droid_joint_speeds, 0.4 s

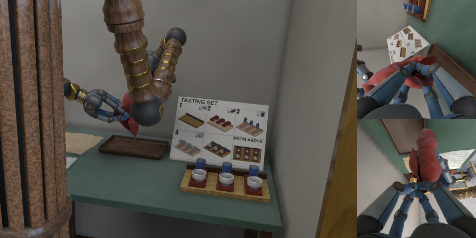R joints 21 19 -15 110 50 -114 -104, 641 -138 329, 11 63 -77, -60 66 45, 0, tips 0 -9 179, 13 3 179, -4 10 178, -13 1 180. L joints -33 -3 17 103 58 -65 -20, 580 -110 200, 28 -86 -42, -77 6 -64, 0, tips 0 8 179, 10 1 183, -1 -11 180, -10 -1 181. Torso joints 561. Base. Camera -776 -558 617, 95 14 -28, 17 -98 6

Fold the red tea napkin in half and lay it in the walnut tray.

[-0.01, -0.01, 0.01, 0.03, -0.09, 0.03, 0.18, 1.00, 0.000, 0.000, 0.000, 0.000, 0.000, 0.000, 0.000, 0.000, 0.000, 0.000, 0.000, 0.000, 0.00, 0.06, 0.01, 0.04, -0.20, -0.14, 0.06, 1.00, 0.000, 0.000, 0.000, 0.000, 0.000, 0.000, 0.000, 0.000, 0.000, 0.000, 0.000, 0.000, 0.000, 0.000, 0.000, 0.000]
